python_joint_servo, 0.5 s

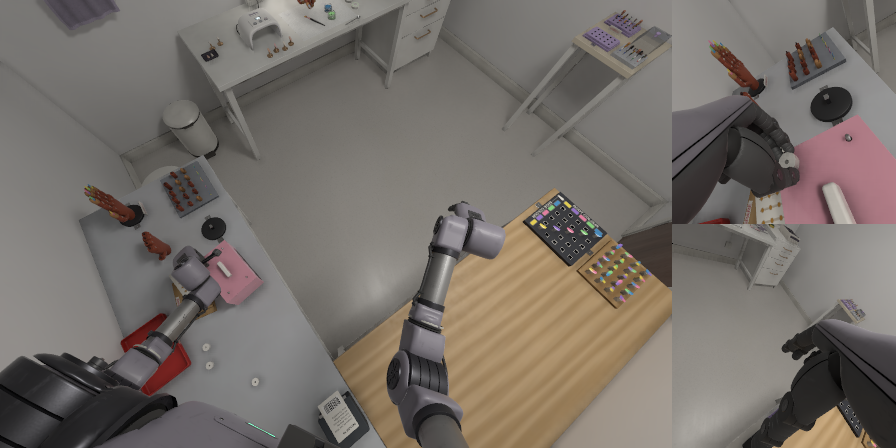R joints 20 -12 81 -13 -64 2, 597 -185 315, 0 0 -100, 100 0 0, 96, tips 15 -12 123, 26 105 124, 5 106 125, -16 106 122, -40 102 103. L joints -25 24 80 -20 -50 98, 235 535 132, 0 -1 -100, -28 -96 0, 16, tips 15 -30 125, 22 -61 126, 5 -61 125, -12 -41 58, -27 -38 53. Torso joints 745. Base. Camera 212 21 1052, 34 14 -93, 38 -93 0
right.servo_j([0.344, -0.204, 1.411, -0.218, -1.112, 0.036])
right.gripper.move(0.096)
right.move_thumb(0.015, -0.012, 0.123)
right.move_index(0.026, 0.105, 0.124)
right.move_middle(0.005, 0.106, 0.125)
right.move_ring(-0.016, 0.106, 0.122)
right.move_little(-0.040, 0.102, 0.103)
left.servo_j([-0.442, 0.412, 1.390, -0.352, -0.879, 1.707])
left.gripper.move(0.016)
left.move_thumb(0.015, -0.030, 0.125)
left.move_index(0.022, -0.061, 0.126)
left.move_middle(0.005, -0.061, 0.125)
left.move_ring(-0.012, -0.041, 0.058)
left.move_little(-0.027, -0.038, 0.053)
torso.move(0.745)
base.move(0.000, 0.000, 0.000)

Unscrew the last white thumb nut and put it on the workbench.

left.servo_j([-0.127, 0.363, 1.203, -0.110, -1.519, 2.326])
left.gripper.move(0.001)
left.move_thumb(0.017, -0.046, 0.120)
left.move_index(0.021, -0.054, 0.123)
left.move_middle(0.005, -0.056, 0.122)
left.move_ring(-0.012, -0.043, 0.056)
left.move_little(-0.027, -0.040, 0.051)
